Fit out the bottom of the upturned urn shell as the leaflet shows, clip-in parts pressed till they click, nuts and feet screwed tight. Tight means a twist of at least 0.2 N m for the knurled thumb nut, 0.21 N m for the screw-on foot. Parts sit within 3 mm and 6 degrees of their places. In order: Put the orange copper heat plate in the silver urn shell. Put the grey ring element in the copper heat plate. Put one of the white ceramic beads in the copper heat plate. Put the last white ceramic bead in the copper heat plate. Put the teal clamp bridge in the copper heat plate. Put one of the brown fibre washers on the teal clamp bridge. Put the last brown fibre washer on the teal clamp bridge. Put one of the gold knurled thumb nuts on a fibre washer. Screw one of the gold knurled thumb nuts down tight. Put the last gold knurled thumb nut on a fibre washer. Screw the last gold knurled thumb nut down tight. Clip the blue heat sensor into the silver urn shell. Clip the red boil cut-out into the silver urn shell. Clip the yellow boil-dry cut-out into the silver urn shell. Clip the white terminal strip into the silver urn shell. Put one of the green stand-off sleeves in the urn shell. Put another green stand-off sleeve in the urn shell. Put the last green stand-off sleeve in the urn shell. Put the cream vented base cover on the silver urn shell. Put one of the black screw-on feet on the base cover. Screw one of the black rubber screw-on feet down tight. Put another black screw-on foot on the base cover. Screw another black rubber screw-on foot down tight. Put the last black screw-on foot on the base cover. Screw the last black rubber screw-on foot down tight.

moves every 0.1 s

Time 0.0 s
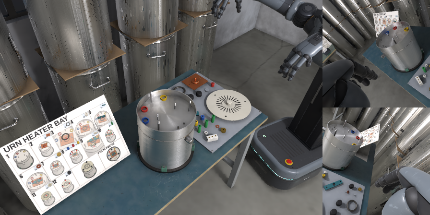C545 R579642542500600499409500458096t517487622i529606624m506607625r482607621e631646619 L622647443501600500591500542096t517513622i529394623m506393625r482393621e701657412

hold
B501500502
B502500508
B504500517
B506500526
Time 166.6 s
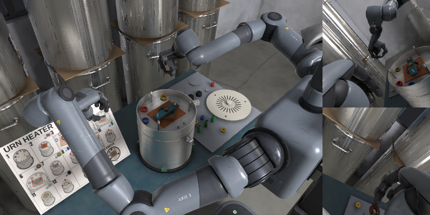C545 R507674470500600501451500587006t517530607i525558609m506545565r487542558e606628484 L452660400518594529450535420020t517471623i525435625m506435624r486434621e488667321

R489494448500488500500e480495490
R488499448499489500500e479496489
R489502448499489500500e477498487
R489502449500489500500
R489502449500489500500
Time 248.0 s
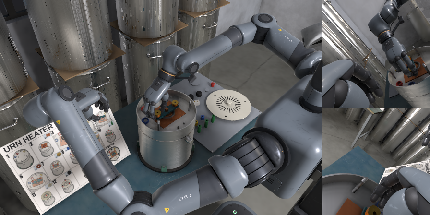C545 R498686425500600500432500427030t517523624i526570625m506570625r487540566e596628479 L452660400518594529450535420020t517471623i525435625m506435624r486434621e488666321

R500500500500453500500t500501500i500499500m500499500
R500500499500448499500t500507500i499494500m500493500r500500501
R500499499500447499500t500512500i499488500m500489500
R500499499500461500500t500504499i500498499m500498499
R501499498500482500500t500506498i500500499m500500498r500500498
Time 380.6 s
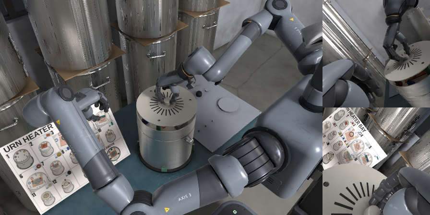C545 R506677433498600498405499532017t516527623i525561624m506560624r486543556e605613480 L452660400518594529450535420020t517471623i525435625m506435624r486434621e488666321

R500505500500501500500
R500505500t501520494
R500505500
R500505500
R501505500
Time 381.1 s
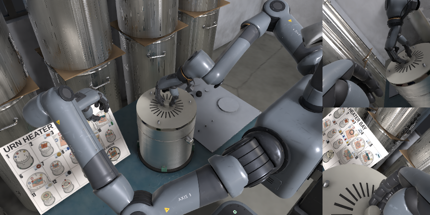C545 R506681433498600498406499533017t516527623i525561624m506560624r486543556e604615480 L452660400518594529450535420020t517471623i525435625m506435624r486434621e488666321

R501504500
hold
R500499500
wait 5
R501500500
R501502500
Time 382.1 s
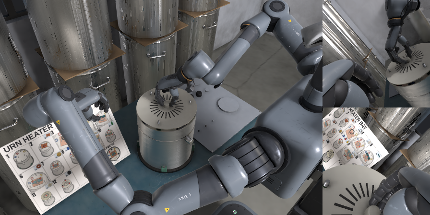C545 R506681433498600498406499533017t516527623i525561624m506560624r486543556e604615480 L452660400518594529450535420020t517471623i525435625m506435624r486434621e488666321

R500504500
hold
hold
R500500500
hold
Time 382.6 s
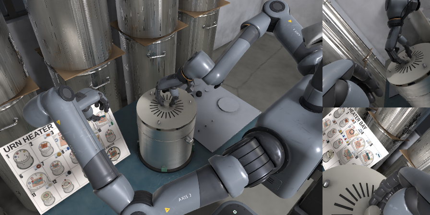C545 R506681433498600498406499533017t516527623i525561624m506560624r486543556e604615480 L452660400518594529450535420020t517471623i525435625m506435624r486434621e488666321

hold
Rt503520494i499488496
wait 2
Rt501511497i499493498m500495498
Rt500501500i500499500m500499500
Rt500499500i500501500m500501500
Rt500499500i500502500m500502500
Rt500498500i500502500m500502500
Rt500498500i500503500m500503500
Rt500496500i500504500m500504500
Rt500497500
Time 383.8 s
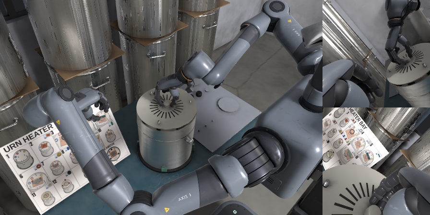C545 R506681433498600498406499533025t516523623i525565625m506564625r486543556e604616480 L452660400518594529450535420020t517471623i525435625m506435624r486434621e488666321

Rt501500500i500504500m500505500r500498504
Rt501502500r500497506
R501495501r500498507
R501486501r500499506
R504482508t500496500i500505500m500505500r500500505
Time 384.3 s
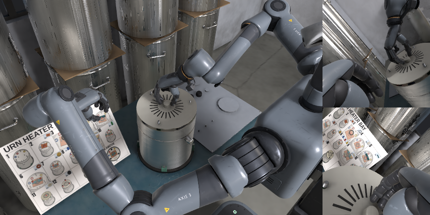C545 R506678434498600498406499533029t517524623i526569625m506569625r487541563e605614480 L452660400518594529450535420020t517471623i525435625m506435624r486434621e488666321

R511484524t500495500i501506500m500506500
R517489539
R521495547e539499511
R522501548e539501509
R521506548e537504507
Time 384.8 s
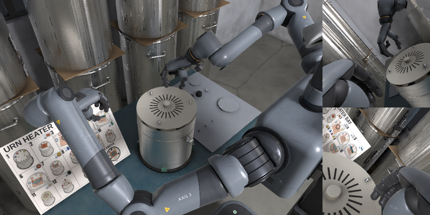C545 R515674454498600498406499533040t516519623i526575625m506575625r487541566e623613485 L452660400518594529450535420020t517471623i525435625m506435624r486434621e488666321

R520511546
R520517545
R519524543501499499500
R517530539
R515535535
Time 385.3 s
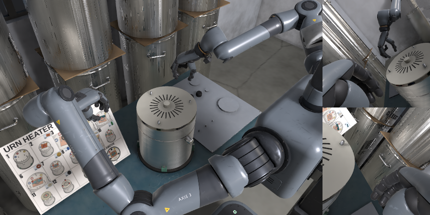C545 R526685478499600499405499532040t516519623i526575625m506575625r487541567e639620488 L452660400518594529450535420020t517471623i525435625m506435624r486434621e488666321

R514538533e510513502
R514541531
R514541531
R514541531
R513540531
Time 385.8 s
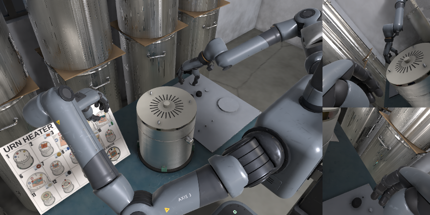C545 R534707496499600499405500532040t516519623i526575625m506575625r487541567e644628489 L452660400518594529450535420020t517471623i525435625m506435624r486434621e488666321

R513541531501500500500
R513540531
R514540530e497515501
R513538529501500500500 Le500500500
R510531525
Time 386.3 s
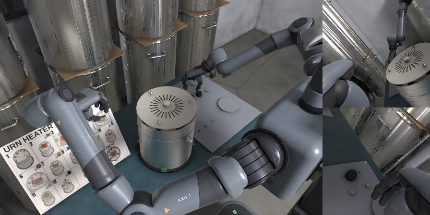C545 R541729512500600500405500531040t516519623i526575625m506575625r487541567e642637490 L452660400519594529450535420020t517471623i525435625m506435624r486434621e488667321

R508522518
R506514510
R502505504
R500501501
hold
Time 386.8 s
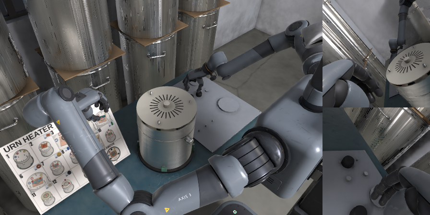C545 R543736517500600500405500531040t516519623i526575625m506575625r487541567e641640490 L452660400518594529450535420020t517471623i525435625m506435624r486434621e488666321

hold
R497506498
R494513496
R494518496
R496521497
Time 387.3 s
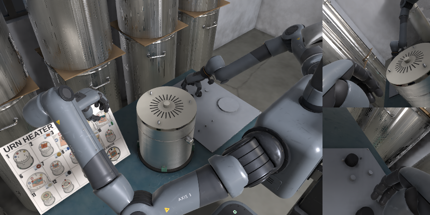C545 R541742516500600500405500532040t516519623i526575625m506575625r487541567e639645490 L452660400518594529450535420020t517471623i525435625m506435624r486434621e488666321

R498519498
R500514499
R501508500
hold
hold
Rt500503500i500496500m500497500
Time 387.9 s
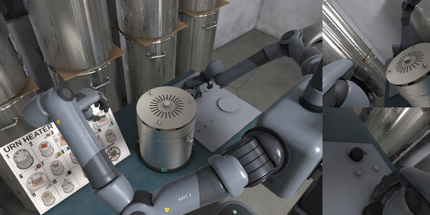C545 R541748516500600500405500532040t516519623i526575625m506575625r487541567e638650490 L452660400518594529450535420020t517471623i525435625m506435624r486434621e488666321

Rt500505500i499494500m500495500
Rt500505500m500495500
Rt500504500i499494500m500495500
Rt500504500i499494500m500495500
Ri499494500m500495500
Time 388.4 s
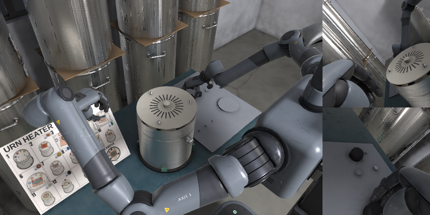C545 R541748516499600500405500532026t516524624i525567625m506568625r487541567e638650490 L452660400518594529450535420020t517471623i525435625m506435624r486434621e488666321

Rt500499500i500499500m500495500
Rt501503499i500497499m500499499
Rt501510498i500495498m500497498r500500498
Rt502516497i499492498m500496498r500500497
Rt501512498i500494499m500496499
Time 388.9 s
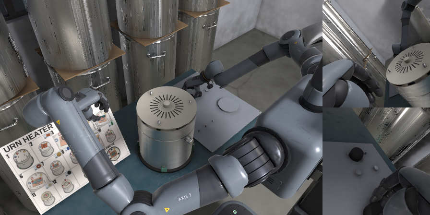C545 R541748516500600500405500532024t517526623i525565625m506566624r487541564e638650490 L452660400518594529450535420020t517471623i525435625m506435624r486434621e488666321

Ri499493499r500500497
Ri499492498m500495498r500500497
Rt501511497
Rt501512497r500500497
R500498500
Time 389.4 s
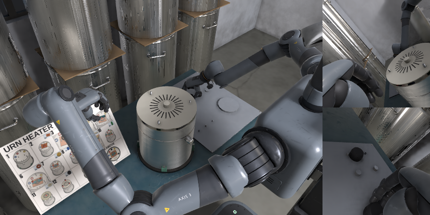C545 R541748516500600500405500532023t516526623i525565625m506566624r487541560e638650490 L452660400518594529450535420020t517471623i525435625m506435624r486434621e488666321

R500489500t501513497r500501497
R499479499
R497468492r500501498
R494460484t502514497m500494499r500501498
R490457476t502515496i499492497m500494498
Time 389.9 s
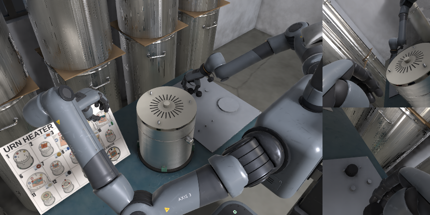C545 R539732511499600500405499532023t516526623i525565625m506566625r487542557e641642490 L452660400518594529450535420020t517471623i525435625m506435624r486434621e488666321

R488458469i499491497r500501499
R487459467m500493497
R486459468e497479499
R486459467499500499500
R487459467
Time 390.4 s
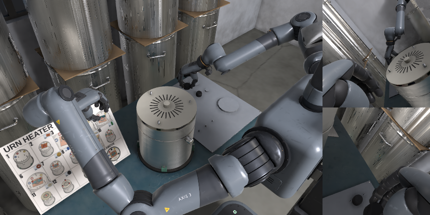C545 R531709493500600500405500532023t516526623i525564625m506566624r486543556e641631490 L452660400518594529450535420020t517471623i525435625m506435624r486434621e488666321

R487459467
R487458468
R487459468e489480497
R486459468e487479496
R485459467e485482496
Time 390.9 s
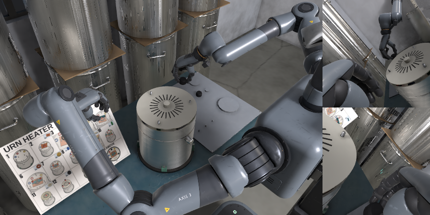C545 R524686476500600500405500532023t516526623i525564625m506566624r486543556e637621488 L452660400518594529450535420020t517471623i525435625m506435624r486434621e488666321

R483460467e481482495
R477465468e472483494
R469472468e464487493
R461482471e456492491
R455490474e452496488
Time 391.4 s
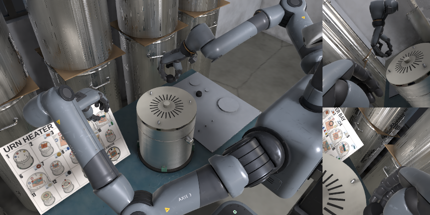C545 R507671459500600500405500532023t516526623i525564625m506566624r486543556e619614485 L452660400518594529450535420020t517471623i525435625m506435624r486434621e488666321

R453496476e452500485
R457499480e456503483
R470505487e470506488
R485509493t503515496m500494498e484506494
R495508499
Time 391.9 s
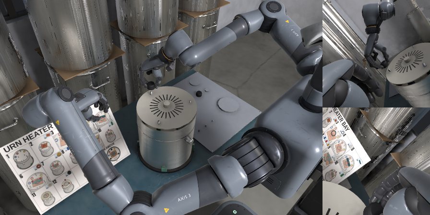C545 R491673450501600500405501532023t516526623i525564625m506566624r486543556e600615478 L452660400518594529450535420020t517471623i525435625m506435624r486434621e488666321

hold
hold
hold
hold
R500502500
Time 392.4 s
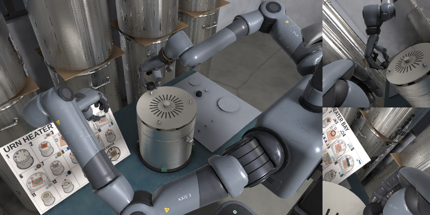C545 R491673451500600500405500532023t517526623i525565625m506566624r486543556e599615478 L452660400518594529450535420020t517471623i525435625m506435624r486434621e488666321

R501504500
R501506500
R500506500
R500506500
R500505500
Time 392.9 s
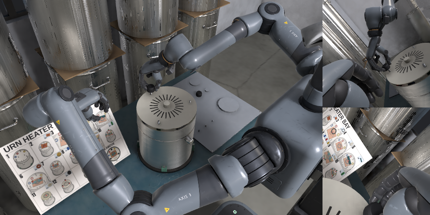C545 R491676451500600500405500532023t517526623i525565625m506566624r486543556e599617478 L452660400518594529450535420020t517471623i525435625m506435624r486434621e488666321

R500505500
R500505500
R500506500
R500506499
R500506500
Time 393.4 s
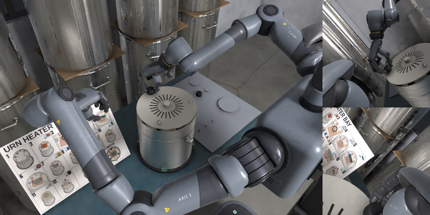C545 R491680451500600500405500532023t517526623i525564625m506566624r486543556e599619479 L452660400518594529450535420020t517471623i525435625m506435624r486434621e488666321

R501504500
R500502500
hold
hold
R500501500500507500500t501515496i499493498
R500501500500516500500t501513497m500496499
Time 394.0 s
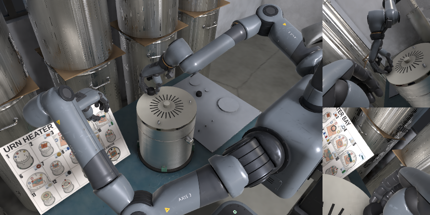C545 R491680451499600500407500536023t517525623i525564624m506565624r486543556e598619479 L452660400518594529450535420020t517471623i525435625m506435624r486434621e488666321

R499501500500532499500i500494499e481492485
R499500500500547499500t502512498
R499500500501554499500t502511498m500496499
R499500500501550500500t502508498i500496499m500497499
R500500499501524500500t501503499i500499499m500499499e483499483
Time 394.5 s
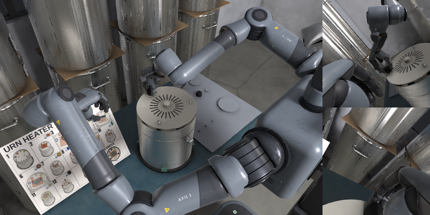C545 R490680451500600500461500592023t516525623i525564625m506566624r486543556e584618467 L452660400518594529450535420020t517471623i525435625m506435624r486434621e488666321

R500501499500495500500t500499500i500501500m500501500
R501501500500470500500i500501500
R501500500500454499500t500498500i500502500m500501500e531500527
R501500500500447499500t500498500i500503500m500502500
R501500500499448500500t500495500i501506500m500505500r500499502e531505523
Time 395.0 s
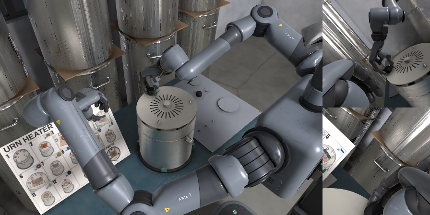C545 R490680450501600501418501557028t516523623i525567625m506568624r486543556e593618475 L452660400518594529450535420020t517471623i525435625m506435624r486434621e488666321

R500499501499460501500t500496500i501507500m500506500r500499505
R499499502499472501500t501498500i500505500m500504500r500497506
R499500501499470500500i500502500r500498507
R500499500499464500500t501501500r500499505
R500499500500460501500r500500504
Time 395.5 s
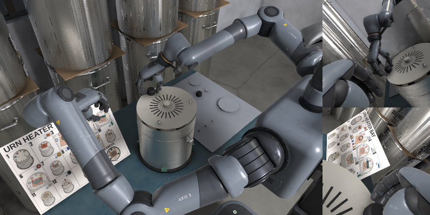C545 R490680451501600500400501491037t517520623i526573625m506573624r487540564e601621481 L452660400518594529450535420020t517471623i525435625m506435624r486434621e488666321

R500499500500459501500
R500500499500457500500e484530497
R500500499500454500500
R500500499500452499500
R500499499500452499500
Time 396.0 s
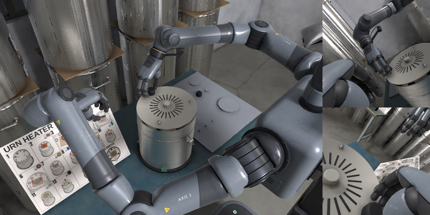C545 R490680451500600501440500420037t517520623i526573625m506573624r487540566e591635477 L452660400518594529450535420020t517471623i525435625m506435624r486434621e488667321

R500499499500456500500t500505500i499494500m500495500
R500499499500466500500t500510500i499489500m500490500
R500499499501472499500t500502500i500499500m500499500
R501499499501474499500t500504499i500501499m500501499r500500498
R501499498501481499500t500507498i500500499m500502499r500500497
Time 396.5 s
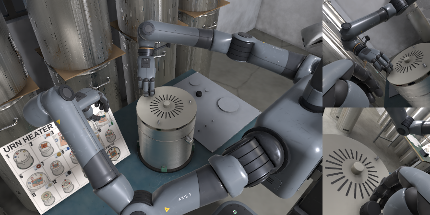C545 R490680451499600499501499400029t517523624i526569625m506569624r487540566e572635458 L452660401518594529450534420020t517471623i525435625m506435624r486434621e488667321

Ri500498499m500499499
Rt500510498i500495499m500496499r500500497
Rr500500497
hold
R501498498501504500500t501509498i500496499m500498500r500500497
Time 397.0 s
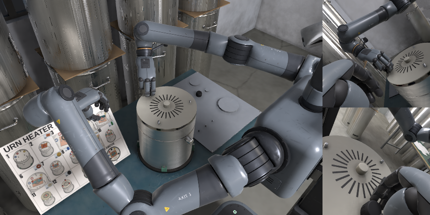C545 R490681451500600499507499400025t516525623i525567624m506566623r487540561e569634453 L452660401518594529450535420020t517471623i525435625m506435624r486434621e488667321

R502499498501510499500
R503499499501522499500t502510498r500501497
R503499498501535499500i500497500e539506548
R503500498500543500500r500501498
R502500498499549500500r500501499e545494538
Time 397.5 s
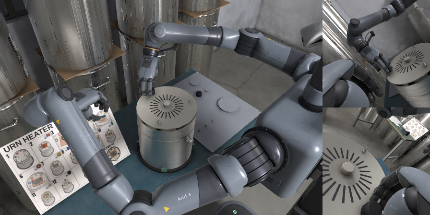C545 R490680451500600501459501409024t515526623i525567624m506565623r487541558e586637473 L452660401519594529450535420020t517471623i525435625m506435624r486434621e488666321

R502500497499551500500i500496499r500501499
R502500497500548500500t504509498r500501499
R501500497500545500500r500501499
R501500497500544500500e514483506
R501500496500543500500
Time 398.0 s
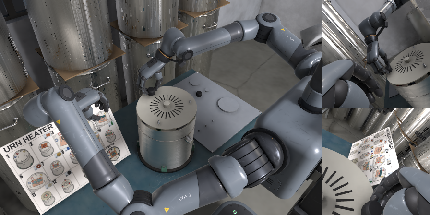C545 R491680452501600500403501474023t515526623i525567624m506565623r486543556e601628482 L452660401519594529450535420020t517471623i525435625m506435624r486434621e488667321

R500500496500544501500
R500500497500548501500
R499500497501551500500
R498500497501553500500t504508499
R498500498501553501500
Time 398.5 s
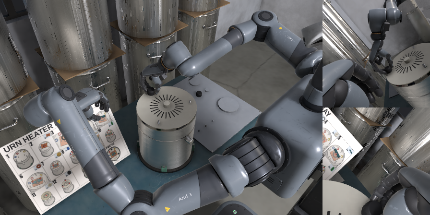C545 R491680452501600499421501561023t515526623i525567624m506565623r486543556e594625477 L453660400518594529450535420020t517471623i525435625m506435624r486434621e488666321

R498499499502553500500t505509499e464496470
R498499499502542500500t503505499i500497499
R498500499502516500500t500501500i500499500
R498500500501488500500t499499500i500501500m500501500
R499500500500466501500t500499500i500502500m500501500
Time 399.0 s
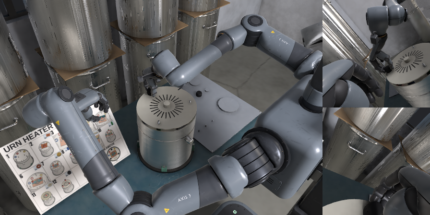C545 R491680451501600500456501590025t515525623i525567624m506566623r486543556e585624470 L452660400518594529450535420020t517471623i525435625m506435624r486434621e488666321

R500500500500453501500t500498500i500503500m500502500e532500526
R500500500500448501500t500498500i500503500m500502500
R500499499500448500500t500497499i500503500m500503500
R500499499500449500500m500502500e522505514
R500499500499451501500m500502500r500499503e515499508
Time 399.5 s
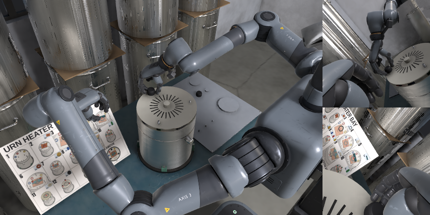C545 R491681450501600501401501517033t516521623i526571624m506569623r486543556e600626481 L452660400518594529450535420020t517471623i525435625m506435624r486434621e488666321

R500499501499454501500t501499500i500501500m500503500r500498506
R500499500499457501500t501500501m500503501r500498508
R500499499499457500500t501500501
R500499499500455500500r500500504e479534492
R500500499500453500500i500501500r500500503
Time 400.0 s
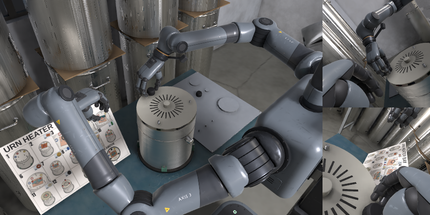C545 R491680450500600500423500437036t516520624i526572624m506573624r487541565e597635480 L452660400518594529450535420020t517471623i525435625m506435624r486434621e488666321

R501501500500451499500
R501500499500452499500t500505500i500496500m500495500
R500499499500460500500t500511500i499490500m500490500
R500499499501466500500t500503500i500499500m500499500
R501498499501471499500t501506499i500501500m500501500r500500498
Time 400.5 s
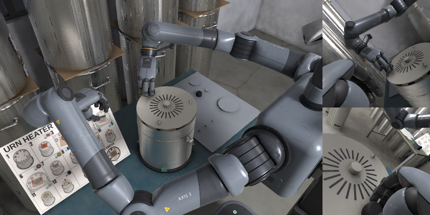C545 R491681451499600499492499400026t517524624i525567625m506566624r487540567e577637464 L452660400518594529450535420020t517471623i525435625m506435624r486434621e488666321

R501498498501482499500t501508497i500501499m500501499r500500497
Rt501509498
Rt500512497i500496499m500495498r500500497
Rt500511498m500497499r500500497
R500498498501502500500
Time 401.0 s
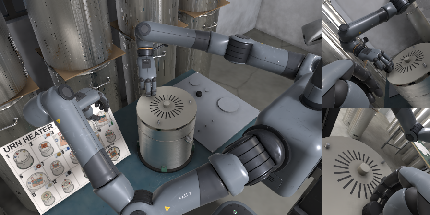C545 R491681451500600499508499400025t517526623i525568624m506566623r487541562e571635455 L452660401518594529450535420020t517471623i525435625m506435624r486434621e488666321

R500498498501514499500r500500497e517503524
R500499497501527499500
R501500498500533499500r500500497
R502500498500540500500i500498500r500501497
R501500497500548500500t503510498e543497538
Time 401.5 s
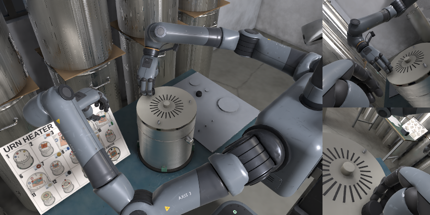C545 R491681452500600501459501409024t515526623i525568624m506565623r487541558e586638473 L452660401519594529450535420020t517471623i525435625m506435624r486434621e488666321

R501500497500550500500
R501500497500549500500t504509498r500501499
R501500497499547500500
R500500497499544501500i500497499m500499500e515478506
R499500496500543501500t504509498r500501500
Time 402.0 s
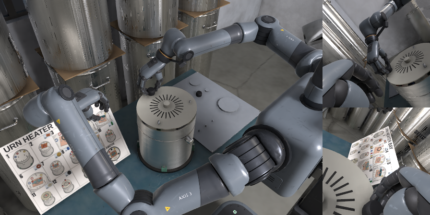C545 R491680452501600500403500476023t516527623i525568624m506565623r486542556e601630483 L452660401518594529450535420020t517471623i525435625m506435624r486434621e488666321

R499500497501544500500
R499500497501548500500t505509498
R499500498501551500500e478492486
R498500498501554501500
R498499499501555501500
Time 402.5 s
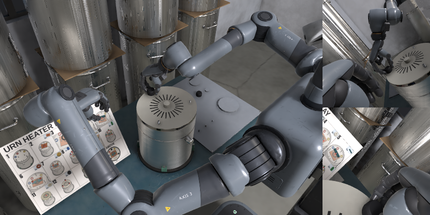C545 R491680451501600499422501562023t517527623i525568624m506565623r486543557e593625478 L453660400518594529450535420020t517471623i525435625m506435624r486434621e488666321

R498499499501556500500e461497468
R497499499502539500500t502504499i500498500
R497499499502510500500t499500500i500499500
R498499500501483500500t500499500i500501500m500501500
R498500500501462501500t500498500i500502500m500501500
